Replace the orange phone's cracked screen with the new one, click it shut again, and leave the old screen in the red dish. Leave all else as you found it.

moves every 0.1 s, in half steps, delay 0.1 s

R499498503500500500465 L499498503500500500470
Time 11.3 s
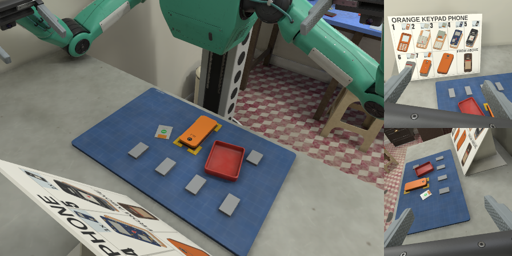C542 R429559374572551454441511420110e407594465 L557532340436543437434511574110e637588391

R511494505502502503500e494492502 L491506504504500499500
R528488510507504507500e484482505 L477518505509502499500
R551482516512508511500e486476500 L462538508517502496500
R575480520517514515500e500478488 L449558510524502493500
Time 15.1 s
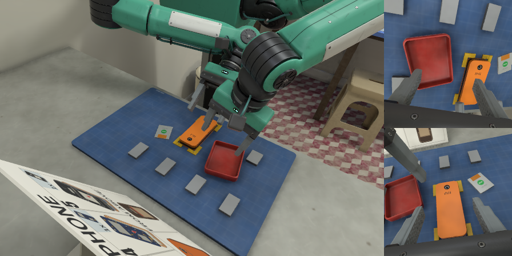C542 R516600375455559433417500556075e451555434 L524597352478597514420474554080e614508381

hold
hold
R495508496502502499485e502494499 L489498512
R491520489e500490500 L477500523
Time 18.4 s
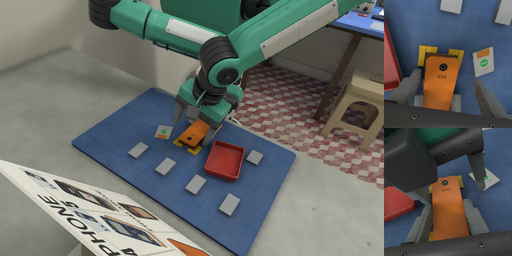C542 R514607372456559433417501556047e450556435 L507607368479597513419476554080e593501377

R500492500 L489504509
R500490500
R501488502 L493504507
R501486502 L496502505
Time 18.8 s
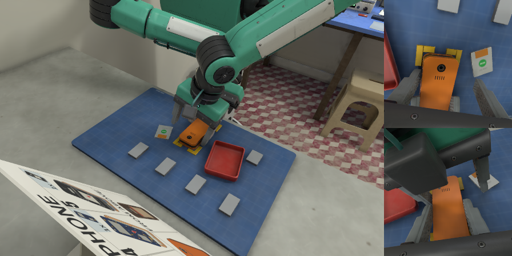C542 R514606372455560434417500556047e451555435 L507607368480597512419477554082e592501377

R501484502 L501500502
R499486503 L505494497
R499488503 L508486490
R501490502 L509470485
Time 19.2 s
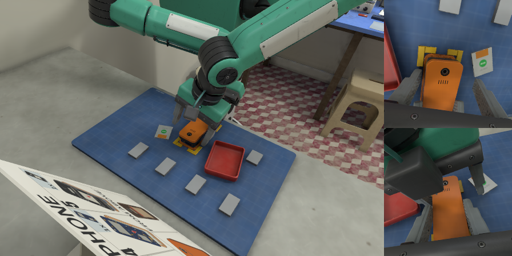C542 R513603372455560434417500556047e450554435 L508606367478597513420475554080e595502377

R501492502 L508460483e529510505
L505464485e521508503
L503472491e509502503
L501484497
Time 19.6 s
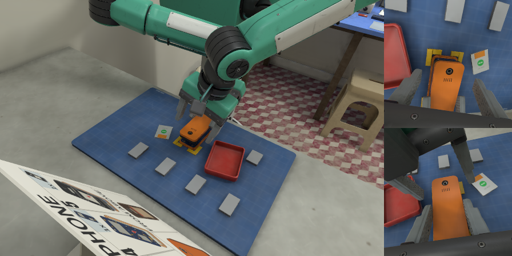C542 R514602372455560434417500556047e451554435 L509599363478596514420474554080e600503378

hold
hold
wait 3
L497500502
hold
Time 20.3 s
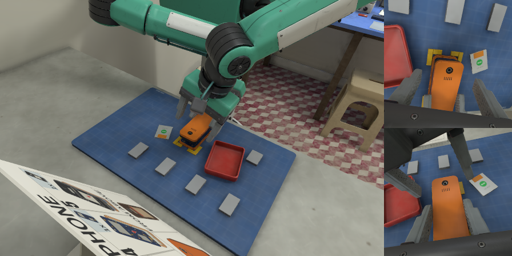C542 R514602372455560434417500556047e451554435 L509599363478596514420474554080e600502378

L499498503
hold
hold
R487496513 L504498502494500499469
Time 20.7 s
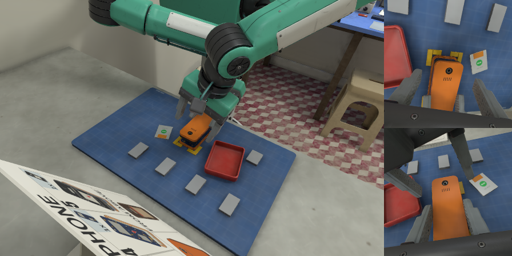C542 R514602372455560434417500556047e451554435 L509599363478596514420474554080e600502378

R472496526 L507500500487500499500
R455496541e454476511 L512502500476498497500
R441496553e444456517 L518504498469496496500e494468520
R431494562e435458521 L517504501465496497500e499476517
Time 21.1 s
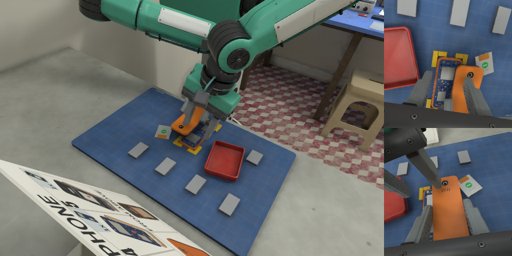C542 R505602380455559433417500556047e441548437 L512600362479598498419484556049e599497382

R428496564500500500500e436450526 L515508505464496500500e497482514
R429498563e439454528 L507510510466496503500e491488508
R435496557e448456530 L503512515467496505500e492498498
R450496545e468454524 L497514521469498508500e499518484
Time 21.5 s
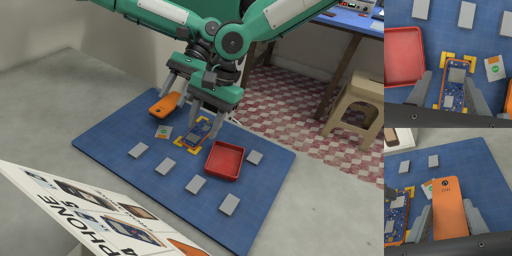C542 R490602393455559433417501556047e428538444 L514602363478594472417497556049e599494384

R466496532e479466516 L492516524472500511500e505540471
R484498515 L492514520476500511500e505546468
R494500506 L491510515485500510500e502540474
L493504512492500505500e502522484
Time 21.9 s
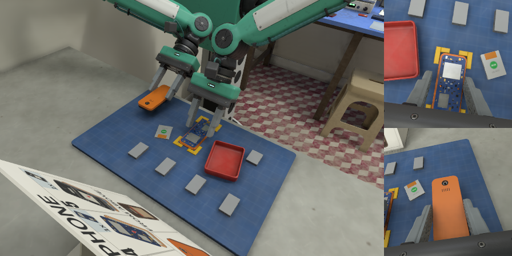C542 R486601397455559433417500556047e425534446 L512606368471586457417500556049e600502379

hold
hold
hold
L499502503500500500497
L499508503
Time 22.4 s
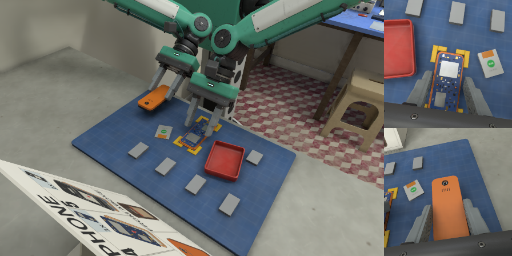C542 R485601397455559433417500556047e425534446 L512606368471585456417500556049e600503378

L499510503
L499508503
hold
hold
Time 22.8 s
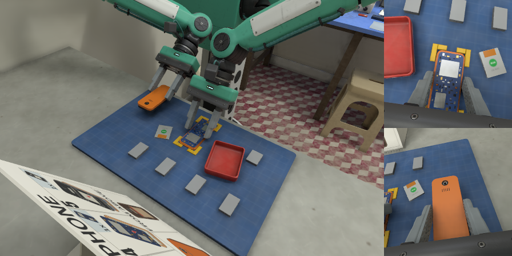C542 R485601397455559433417500556047e425534446 L512608368471585456417500556046e599505376

hold
L499498503499500503491
hold
L501498502500500500500
L499498503
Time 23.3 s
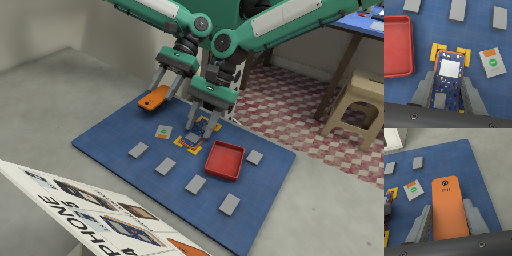C542 R485601397455559433417500556047e425534446 L512608368470585456417499556042e600505376

hold
L499498503500500500494
hold
hold
L501490502
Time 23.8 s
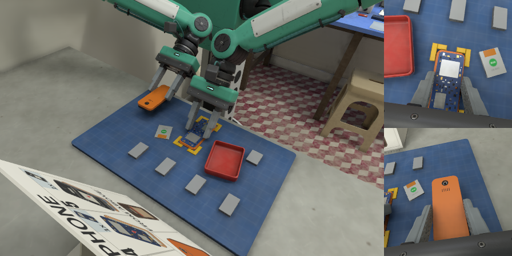C542 R485601397455559433417500556047e425534446 L512608368470585456417499556042e600505376

L500480500
L490472488
L479468471
L465476454e484500494
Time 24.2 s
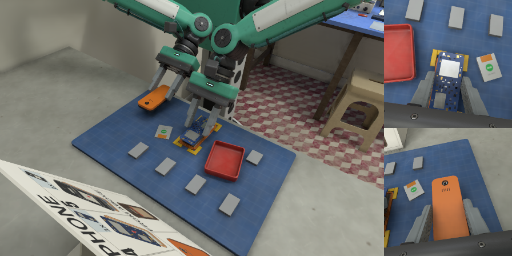C542 R485601397455559433417500556047e425534446 L510603365470585456417499556042e600502379

L456484440500498500500e476514482
L455494432
L452498431e463520476
L453502435e469534470
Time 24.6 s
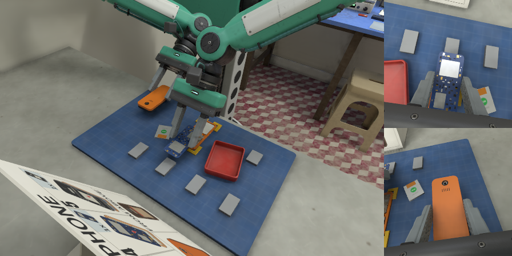C542 R485601397455559433417500556047e425534446 L500602350471585456416500555042e593504375

L461510444e466530474
L474520460e468520480
L482524476e473518484
L492520491
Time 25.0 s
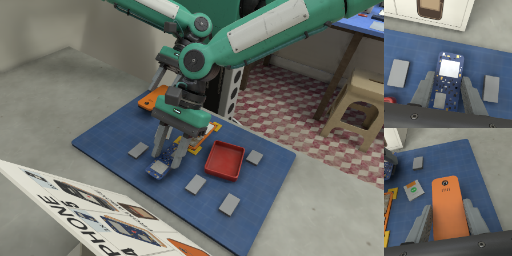C542 R485601397455559433417500556047e425534446 L493606340471585456416499555042e587509370

L497512499
hold
hold
hold
L499500503500500500515
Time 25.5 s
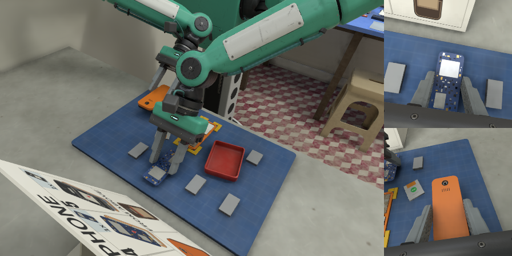C542 R485601397455559433417500556047e425534446 L493608340471585456416500555042e586510370

L499500503500500500508
L501498502
hold
hold
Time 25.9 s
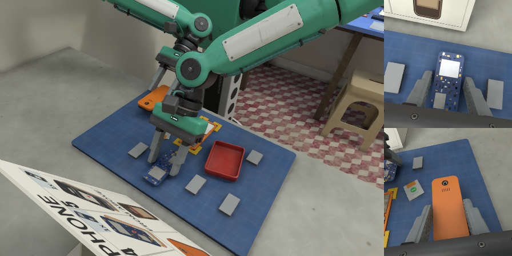C542 R485601397455559433417500556047e425534446 L493608340471585456416500555050e586510370

hold
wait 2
L499490503
L502480506
L512472521
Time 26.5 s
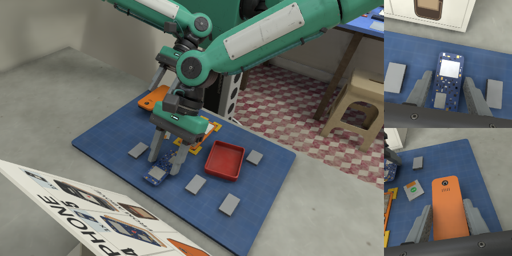C542 R485601397455559433417500556047e425534446 L493606340471585456416500555050e587510370

L523468538
L537474560
L548488573
L551500577
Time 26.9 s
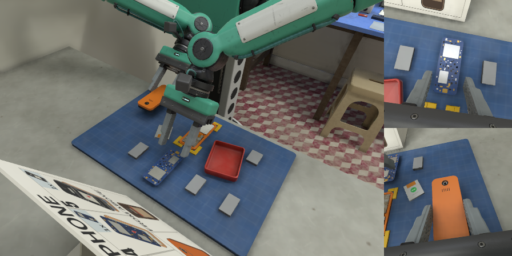C542 R485601397455559433417500556047e425534446 L501602352470585456416499555050e596507374

L545510571
L531520551
L518524531
L507516514
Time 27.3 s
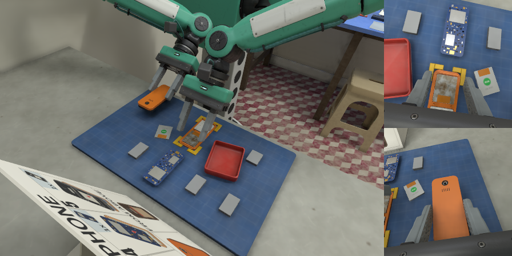C542 R485601397455559433417500556047e425534446 L508605363470585456416499555050e602510374

L502504506500502500500
hold
hold
hold
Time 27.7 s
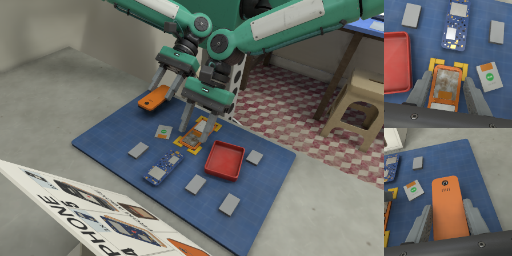C542 R485601397455559433417500556047e425534446 L508606363470585456417499556050e602511374

L498502501499500498493
L498508501
L499510503
L499506503
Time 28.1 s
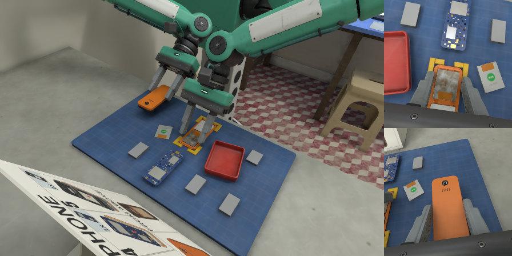C542 R485601397455559433417500556047e425534446 L508608363471585456417500556043e601511373

L499502503
L499500503
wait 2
L499500503500500500489
hold
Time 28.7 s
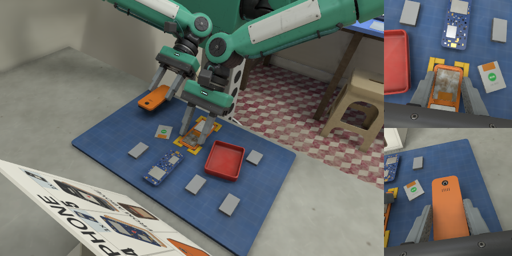C542 R485601397455559433417500556047e425534446 L508608363470585456417500556042e601512373

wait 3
L499500503500500500495
hold
hold
L499492503
L499482503500502500500
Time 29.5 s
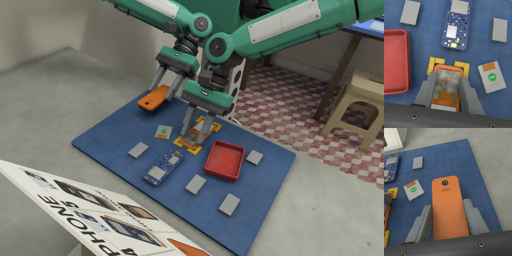C542 R485601397455559433417500556047e425534446 L508608363471585456417500555035e601511373

L503468498500508500500
L508464495500516500500
L512474490500526500500
L515486486500532500500
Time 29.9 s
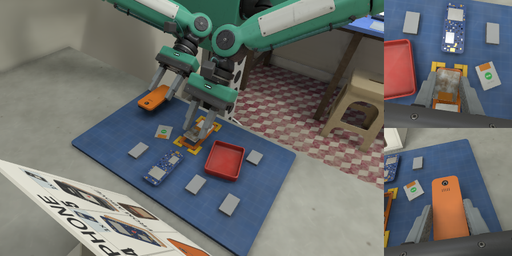C542 R485601397455559433417500556047e425534446 L510602362465585460424500565035e610510378

L516492485499534498500
L516496485499534498500
L516498487500536500500
L516498487500536500500
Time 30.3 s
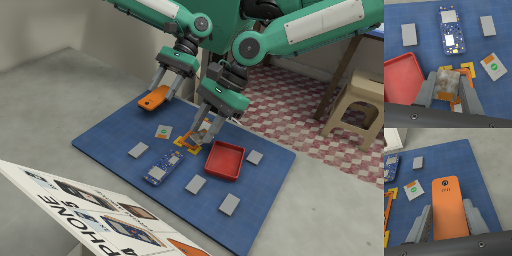C542 R485601397455559433417500556047e425534446 L513601358456585470444500583035e621514382

L517498486500536500500
L516498485500536500500
L516496487500536500500
L517496489499538498500
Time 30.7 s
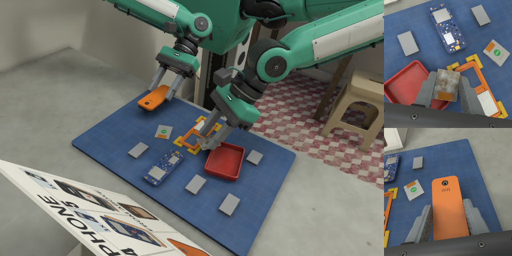C542 R485601397455559433417500556047e425534446 L517601354450585483468500595035e628520384

L518496488499538498500
L518498488500538500500
L517498486500536500500
L518500488500536500500
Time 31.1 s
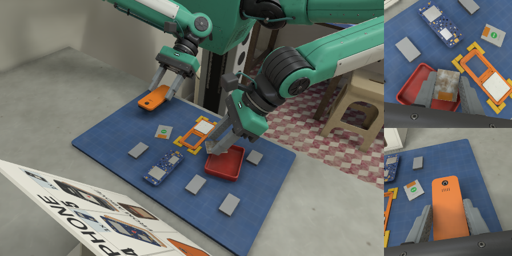C542 R486601397455559433417500556047e425534446 L521601351447585498496500600035e633529385

L518498488498536501500
L517498489498532501500
L514502493500524500500
L509506496500516500500
